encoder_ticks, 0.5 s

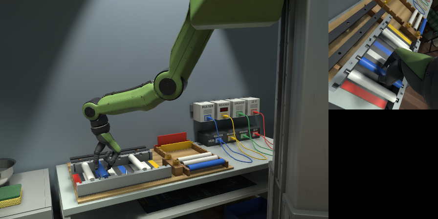R joints 21 8 57 -87 139, 492 -262 58, 35 26 -90, -72 -55 -43, 10, tips 15 30 124, 15 65 125, 7 45 63, -10 43 56. Torso joints 925. Base. Camera 66 615 437, 21 -96 -18, -98 -20 -3
2291,2141,2691,1063,3634,10,15,30,124,15,65,125,7,45,63,-10,43,56,925,0,0,2048

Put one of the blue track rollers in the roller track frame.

2290,2142,2687,1068,3633,11,15,29,124,15,67,125,7,45,63,-10,43,56,925,0,0,2048
